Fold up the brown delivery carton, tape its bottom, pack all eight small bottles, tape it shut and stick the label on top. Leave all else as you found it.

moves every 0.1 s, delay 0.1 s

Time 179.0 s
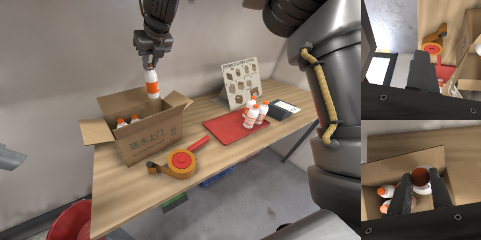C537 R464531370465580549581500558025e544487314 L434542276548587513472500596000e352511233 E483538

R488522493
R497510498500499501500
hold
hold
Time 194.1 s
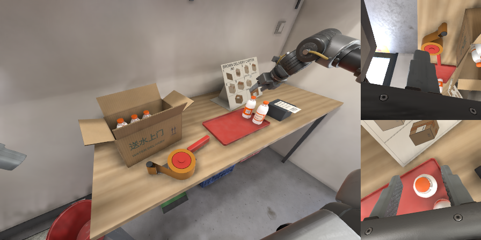C537 R603571406491580560599500515056e628525306 L434542276548587513472500596000e352511233 E483538

R498529494
R499525498500500500460
R500515499500500500460
R500506499500500500460
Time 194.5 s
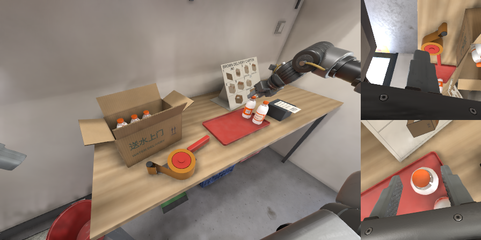C537 R602581404491580560599500515045e630530305 L434542276548587513472500596000e352511233 E483538

R499499500500500500463
R499499500
hold
R500497500
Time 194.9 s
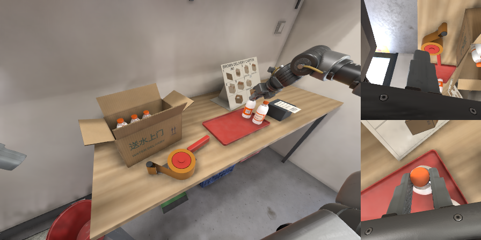C537 R602582404491580560599500514025e630530306 L434542276548587513472500596000e352511233 E483538

R498485499
R492471499500499500500
R473463498500496500500
R453463497500493500500
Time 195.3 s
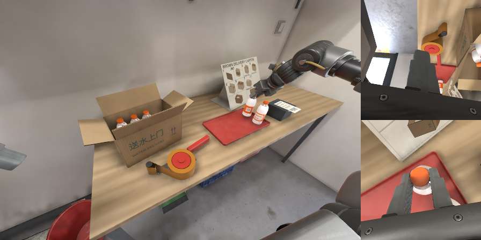C537 R598573404490580559599500516025e627525307 L434542276548587513472500596000e352511233 E483538

R440465496500491500500
R437467495500490500500
R436467495500490500500
R436467495501490500500e469473512
